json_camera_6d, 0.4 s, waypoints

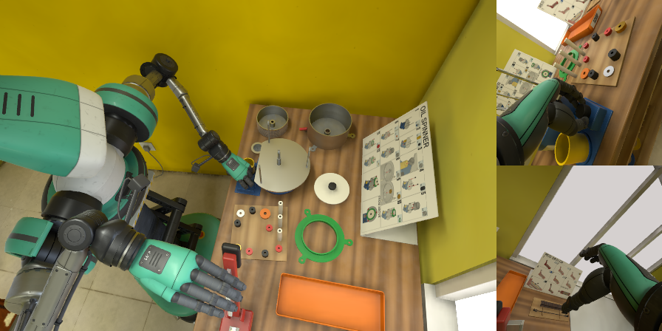R -61 197 538, 53 58 62, 76 0 -65, 96, tips 15 -12 123, 21 106 124, 4 106 125, -13 107 122, -28 104 102. L -16 64 1209, 32 43 84, -66 -54 52, 25, tips 15 -26 124, 24 -65 125, 6 -66 125, -10 -40 63, -21 -39 57. Base. Camera 1129, -8 -50 -86
{"right": {"position": [-0.061, 0.197, 0.538], "rotation": [0.376, -0.817, 0.437, 0.760, 0.002, -0.650], "gripper": 0.096, "thumb": [0.015, -0.012, 0.123], "index": [0.021, 0.106, 0.124], "middle": [0.004, 0.106, 0.125], "ring": [-0.013, 0.107, 0.122], "little": [-0.028, 0.104, 0.102]}, "left": {"position": [-0.016, 0.064, 1.209], "rotation": [-0.677, 0.727, -0.111, -0.662, -0.536, 0.524], "gripper": 0.025, "thumb": [0.015, -0.026, 0.124], "index": [0.024, -0.065, 0.125], "middle": [0.006, -0.066, 0.125], "ring": [-0.010, -0.040, 0.063], "little": [-0.021, -0.039, 0.057]}, "base": [0.000, 0.000, 0.000]}

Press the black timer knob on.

{"right": {"position": [-0.061, 0.197, 0.538], "rotation": [0.376, -0.817, 0.437, 0.760, 0.001, -0.650], "gripper": 0.096, "thumb": [0.015, -0.012, 0.123], "index": [0.021, 0.106, 0.124], "middle": [0.004, 0.106, 0.125], "ring": [-0.013, 0.107, 0.122], "little": [-0.028, 0.104, 0.102]}, "left": {"position": [-0.017, 0.061, 1.205], "rotation": [-0.678, 0.727, -0.112, -0.660, -0.535, 0.527], "gripper": 0.010, "thumb": [0.016, -0.040, 0.120], "index": [0.023, -0.057, 0.123], "middle": [0.006, -0.058, 0.123], "ring": [-0.010, -0.040, 0.059], "little": [-0.020, -0.039, 0.054]}, "base": [0.000, 0.000, 0.001]}
